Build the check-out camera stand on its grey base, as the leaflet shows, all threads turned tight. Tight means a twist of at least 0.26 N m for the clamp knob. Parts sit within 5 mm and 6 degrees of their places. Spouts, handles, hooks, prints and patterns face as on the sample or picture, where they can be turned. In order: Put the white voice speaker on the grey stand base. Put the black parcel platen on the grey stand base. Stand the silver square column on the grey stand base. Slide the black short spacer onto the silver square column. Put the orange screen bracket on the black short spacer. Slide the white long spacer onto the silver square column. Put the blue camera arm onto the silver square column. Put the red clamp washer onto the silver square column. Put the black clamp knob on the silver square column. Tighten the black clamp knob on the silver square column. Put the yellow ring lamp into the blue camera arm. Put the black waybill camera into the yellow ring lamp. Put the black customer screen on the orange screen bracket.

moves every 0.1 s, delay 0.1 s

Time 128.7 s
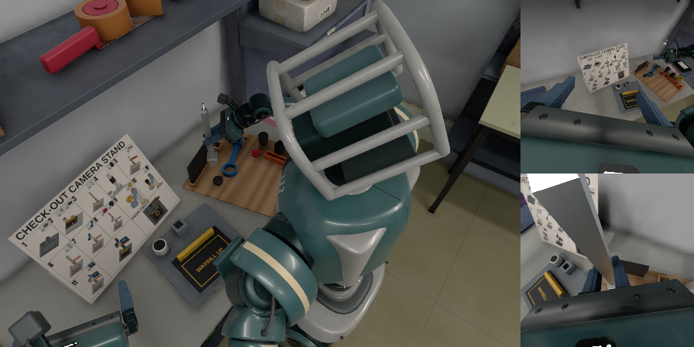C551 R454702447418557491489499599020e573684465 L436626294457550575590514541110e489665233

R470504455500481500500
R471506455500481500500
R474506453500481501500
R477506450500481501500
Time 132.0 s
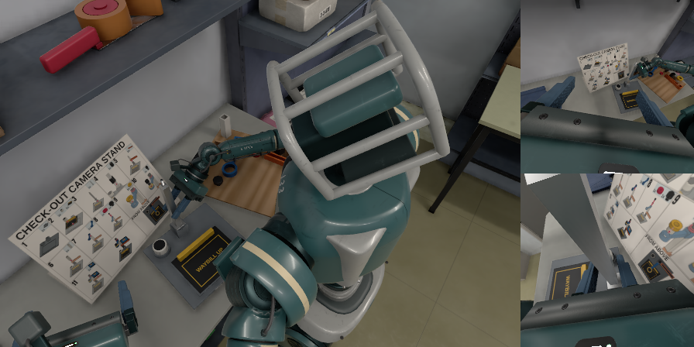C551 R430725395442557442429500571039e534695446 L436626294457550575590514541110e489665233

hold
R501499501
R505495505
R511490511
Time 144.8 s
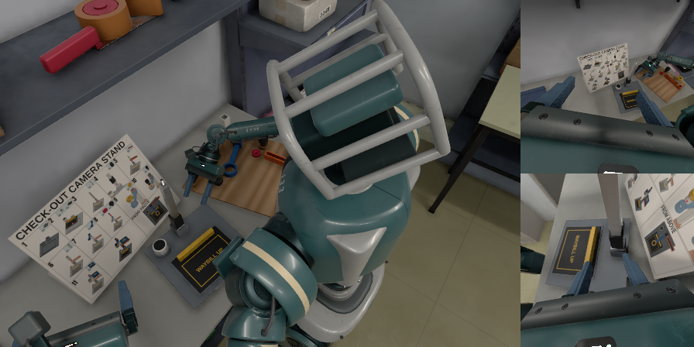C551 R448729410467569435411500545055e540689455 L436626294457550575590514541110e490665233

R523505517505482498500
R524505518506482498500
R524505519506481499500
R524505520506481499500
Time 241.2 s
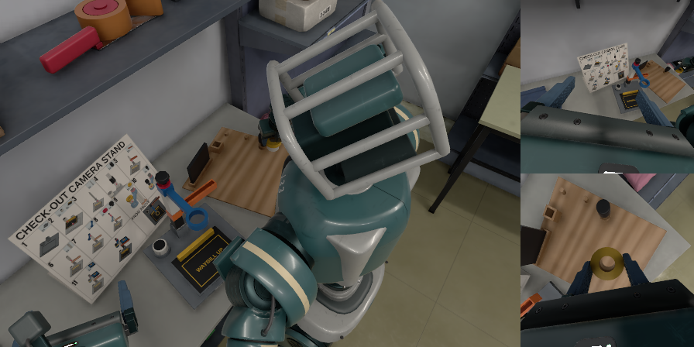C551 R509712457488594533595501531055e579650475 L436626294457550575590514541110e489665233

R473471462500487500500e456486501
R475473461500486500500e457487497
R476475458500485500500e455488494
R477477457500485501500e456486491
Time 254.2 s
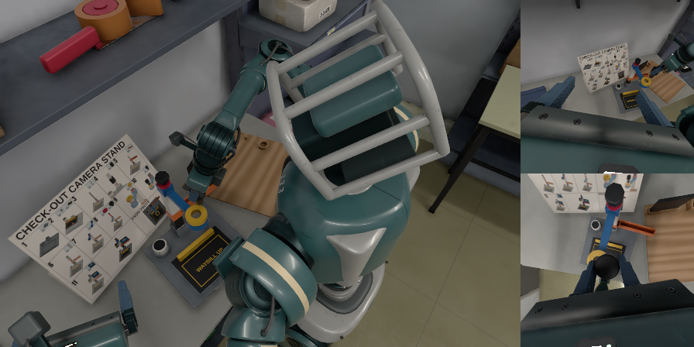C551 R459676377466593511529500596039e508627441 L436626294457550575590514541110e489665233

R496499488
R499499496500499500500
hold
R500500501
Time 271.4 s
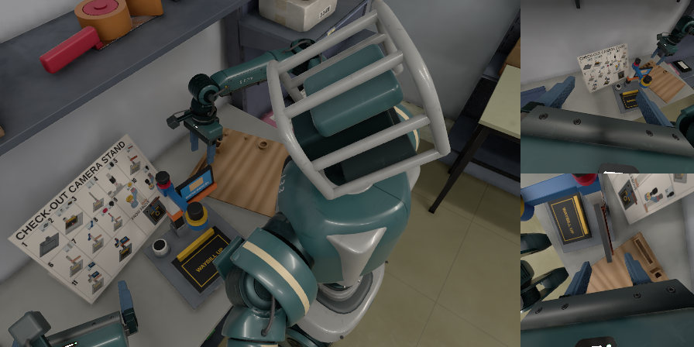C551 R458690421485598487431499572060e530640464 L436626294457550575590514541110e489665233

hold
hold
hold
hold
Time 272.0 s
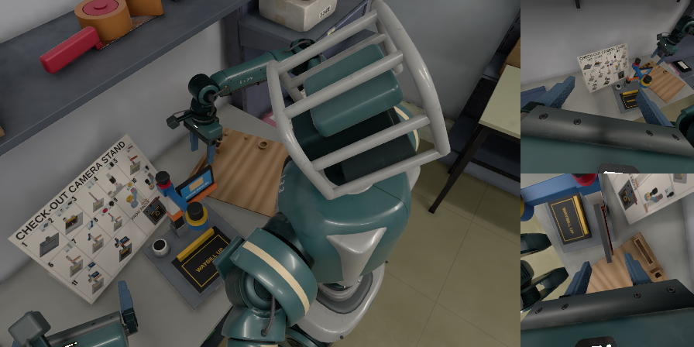C551 R458690421485598487431499572060e530640464 L436626294457550575590514541110e489665233

done
